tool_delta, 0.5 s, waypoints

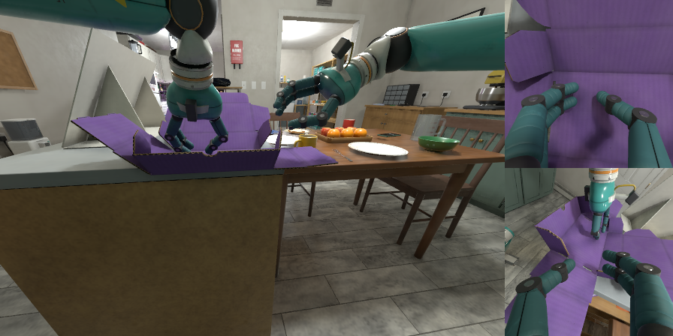R 74 31 366, -86 50 -12, -40 -51 77, 39, tips 0 -29 145, 12 28 146, -12 28 147. L -116 102 361, -17 86 47, 98 12 13, 26, tips 0 20 143, 12 -23 147, -12 -25 145. Base. Camera 252, 0 38 92, 100 0 0

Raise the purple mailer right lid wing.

R420494504513524556501t500500500i500500500m500500500 L491500513500498500503t500503502i500500500m500501501 B500500500
